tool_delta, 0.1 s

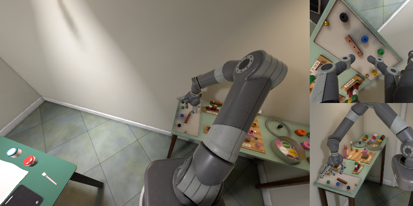R 272 798 579, 0 100 -1, -38 1 93, 34, tips 0 -30 176, 30 124 157, 0 27 178, -30 124 157. Base. Camera 895, 0 78 63, 100 0 0

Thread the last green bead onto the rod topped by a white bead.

R503551511499500487499t500500500i500500500m500500500r500499501 B500500500
